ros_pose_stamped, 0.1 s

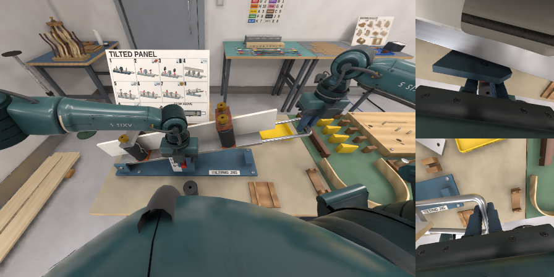R 349 -423 218, 1 0 -100, -25 -97 0, 12. L 382 -5 111, 1 0 -100, -26 -97 0, 21. Base. Head -15 49. Camera 105 -20 549, 64 -17 -75, -26 -97 0
right_pose: {position: {x: 0.3488, y: -0.4226, z: 0.2179}, orientation: {x: -0.992, y: 0.127, z: -0.005, w: 0.000}}
right_gripper: {position: 0.0119}
left_pose: {position: {x: 0.3820, y: -0.0050, z: 0.1112}, orientation: {x: -0.991, y: 0.132, z: -0.004, w: 0.001}}
left_gripper: {position: 0.0206}
base: {forward: 0.0000, left: 0.0000, turn_left: 0.000}
head: {pan: -0.260, tilt: 0.851}

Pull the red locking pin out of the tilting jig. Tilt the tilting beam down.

right_pose: {position: {x: 0.3486, y: -0.4233, z: 0.2199}, orientation: {x: -0.991, y: 0.132, z: -0.005, w: 0.000}}
right_gripper: {position: 0.0000}
left_pose: {position: {x: 0.3817, y: -0.0054, z: 0.1116}, orientation: {x: -0.991, y: 0.132, z: -0.004, w: 0.001}}
left_gripper: {position: 0.0094}
base: {forward: 0.0001, left: 0.0000, turn_left: 0.000}
